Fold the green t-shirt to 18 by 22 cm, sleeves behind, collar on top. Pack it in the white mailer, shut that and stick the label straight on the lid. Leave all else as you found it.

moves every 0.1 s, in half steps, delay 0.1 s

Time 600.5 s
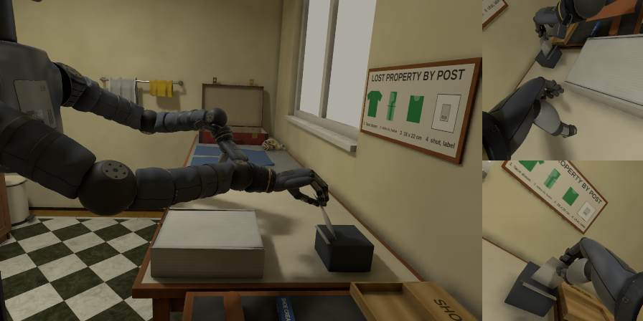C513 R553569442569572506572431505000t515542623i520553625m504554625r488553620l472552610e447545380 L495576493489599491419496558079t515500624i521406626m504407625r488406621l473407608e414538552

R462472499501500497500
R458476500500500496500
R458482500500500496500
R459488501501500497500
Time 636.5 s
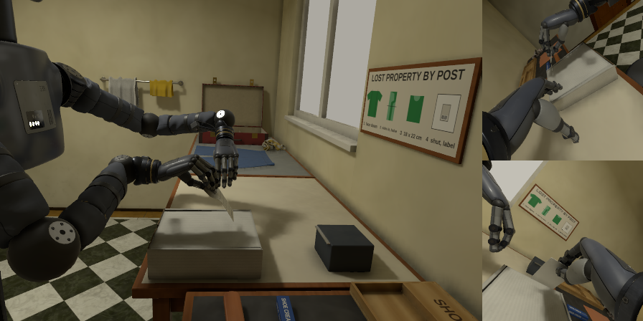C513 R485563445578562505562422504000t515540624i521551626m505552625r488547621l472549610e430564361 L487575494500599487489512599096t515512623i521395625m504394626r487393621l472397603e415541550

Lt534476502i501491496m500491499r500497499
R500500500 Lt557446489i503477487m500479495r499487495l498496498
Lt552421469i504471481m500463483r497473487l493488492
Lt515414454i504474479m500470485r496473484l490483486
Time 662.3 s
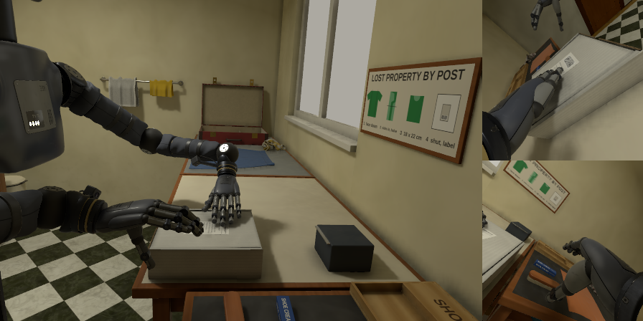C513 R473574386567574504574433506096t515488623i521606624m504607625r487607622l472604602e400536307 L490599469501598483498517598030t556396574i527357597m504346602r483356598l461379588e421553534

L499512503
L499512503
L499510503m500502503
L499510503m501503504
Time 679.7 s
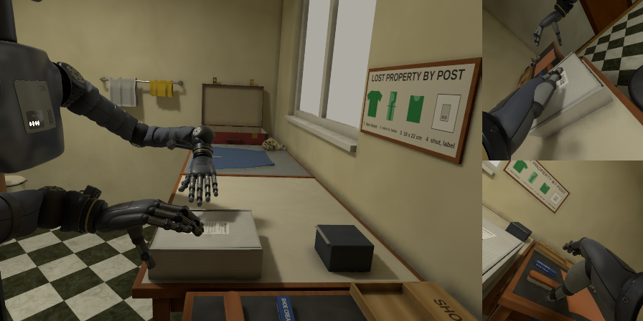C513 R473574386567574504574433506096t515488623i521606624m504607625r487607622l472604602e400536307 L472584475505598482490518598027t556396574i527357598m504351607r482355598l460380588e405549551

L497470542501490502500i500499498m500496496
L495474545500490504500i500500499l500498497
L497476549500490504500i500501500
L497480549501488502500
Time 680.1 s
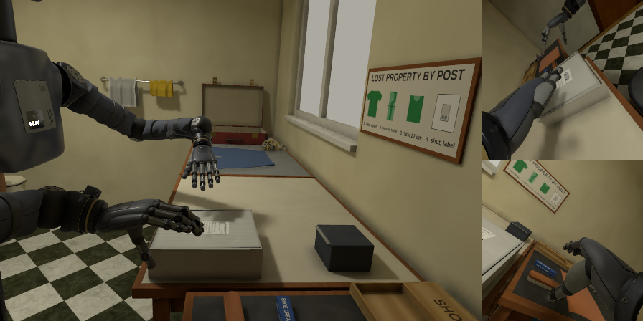C513 R473574386567574504574433506096t515488623i521606624m504607625r487607622l472604602e400536307 L471578483504598483484517597030t556396574i527356596m505346602r482355598l460379588e402546555

L497482549501488502500
L494486548500488504500
L497488549501488502500
L497490549501488502500
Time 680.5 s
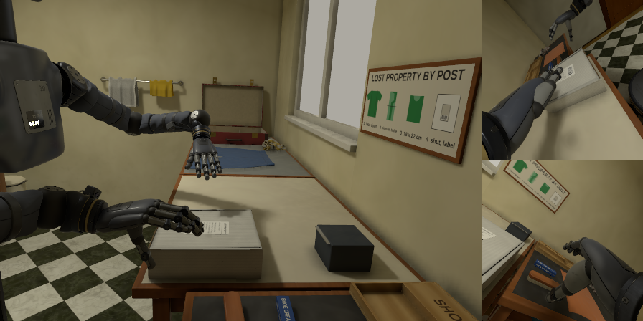C513 R473574386567574504574433506096t515488623i521606624m504607625r487607622l472604602e400536307 L471574494504599484475517595029t556396574i527357597m504346602r482355598l461380588e396541561

L495490550501486502500
L495490550501484502500
L494492548503484501500e468468521
L495494550502486499500e470466520
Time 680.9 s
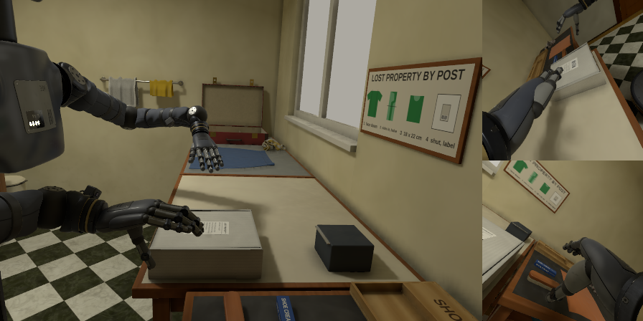C513 R473574386567574504574433506096t515488623i521606624m504607625r487607622l472604602e400536307 L470572505505599485465516592029t556396574i527357597m504346602r482355598l461380589e390536565

L496496547500486500500
L498496543500486500500
L497498534502488499500
L497500525502492499500
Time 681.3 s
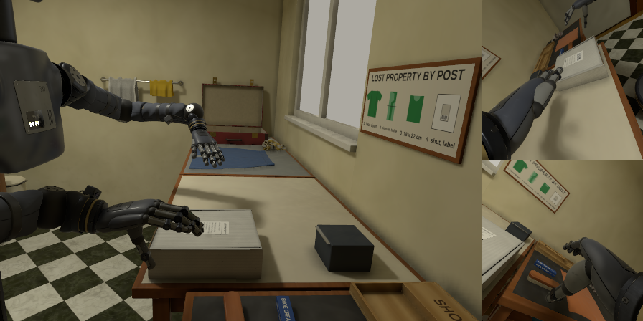C513 R473574386567574504574433506096t515488623i521606624m504607625r487607622l472604602e400537307 L469571516507599486454515587029t556396574i527357597m504346602r482355598l461380589e382528570

L497500514501496502500
hold
hold
hold
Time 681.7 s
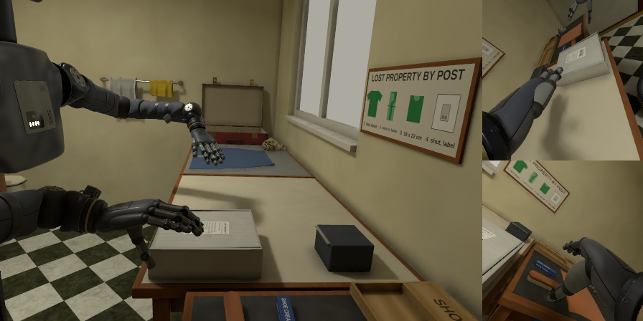C513 R473574386567574504574433506096t515488623i521606624m504607625r487607622l472604602e400537307 L468571519506599487451514586029t556396574i527357597m504346602r482355598l461380589e381527570

hold
hold
hold
hold
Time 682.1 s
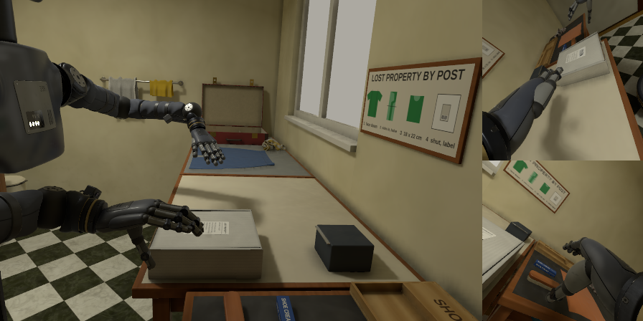C513 R473574386567574504574433506096t515488623i521606624m504607625r487607622l472604602e400537307 L468571519506599487451514586029t556396574i527357597m504346602r482355598l461380589e381527570

hold
hold
hold
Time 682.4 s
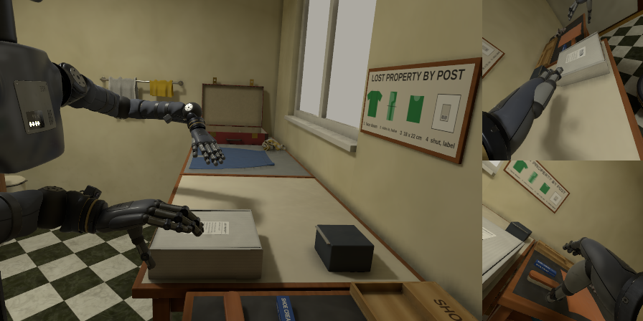C513 R473574386567574504574433506096t515488623i521606624m504607625r487607622l472604602e400537307 L468571519506599487451514586029t556396574i527357597m504346602r482355598l461380589e381527570

hold
hold
hold
hold
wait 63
done
